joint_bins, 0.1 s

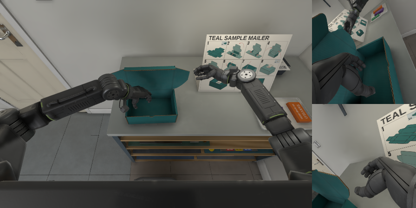R joints 32 39 -30 69 115 -48 1, 603 -202 161, -6 93 -37, 100 5 -4, 34, tips 13 16 104, 17 62 105, 3 63 105, -10 63 102, -23 65 92. L joints 50 44 -71 111 56 -52 6, 466 62 114, 1 -3 -100, -54 84 -3, 52, tips 12 -7 105, 18 -72 105, 3 -72 105, -11 -72 102, -22 -72 93. Torso joints 850. Base. Head 0 57. Camera 125 0 646, 54 0 -84, 0 -100 0

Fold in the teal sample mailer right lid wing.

129 128 128 127 128 128 128 108 128 128 128 128 128 128 128 128 128 128 128 128 128 128 128 127 128 128 127 128 129 128 170 128 130 128 128 127 128 128 127 128 128 126 128 128 127 129 128 128 128 128 128 128
